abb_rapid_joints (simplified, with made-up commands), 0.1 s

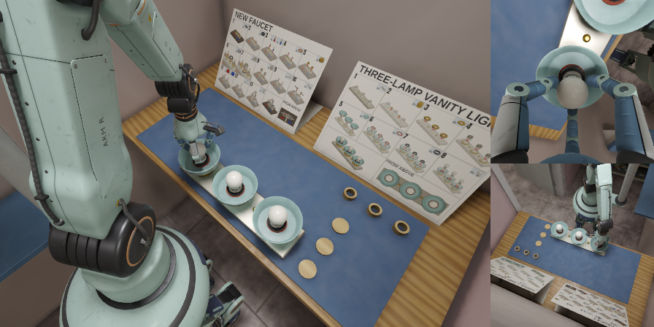R joints -31 13 136 -8 26 -134, 269 173 132, -1 0 -100, -99 13 1, 50, tips 0 -33 147, 29 17 147, -29 17 147. Torso joints 291. Base. Camera 41 -279 743, 39 42 -82, 69 -72 -4
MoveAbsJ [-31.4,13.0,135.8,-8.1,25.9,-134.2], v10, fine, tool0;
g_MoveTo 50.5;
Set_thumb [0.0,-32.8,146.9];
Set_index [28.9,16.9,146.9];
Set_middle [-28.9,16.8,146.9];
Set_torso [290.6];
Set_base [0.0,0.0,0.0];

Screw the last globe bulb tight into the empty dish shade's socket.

MoveAbsJ [-31.4,13.0,135.8,-8.0,25.9,-129.9], v10, fine, tool0;
g_MoveTo 42.9;
Set_thumb [0.0,-29.7,146.9];
Set_index [25.9,15.0,146.9];
Set_middle [-25.9,15.0,146.9];
Set_base [-0.1,0.0,0.0];
